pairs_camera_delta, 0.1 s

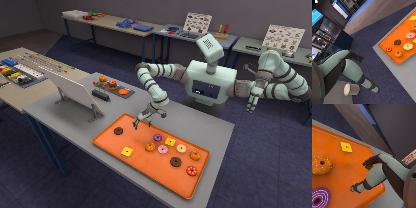R -75 128 978, -5 79 61, -97 10 -21, 66, tips 13 0 105, 18 79 106, 3 78 105. L 421 1 772, -4 79 61, 45 -53 72, 81, tips 13 10 103, 18 -89 104, 3 -90 105. Base. Camera 782, 4 -79 -61

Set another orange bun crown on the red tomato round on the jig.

R: position x=+24 y=+34 z=-34 rotation rx=-0.6 ry=-5.5 rz=-4.4 grip=-1 thumb thumb_x=+0 thumb_y=+0 thumb_z=+0 index index_x=+0 index_y=+0 index_z=+0 middle middle_x=+0 middle_y=+0 middle_z=+0 | L: position x=+0 y=+0 z=+0 | base forward=+0 left=+0 turn_left=+0.0
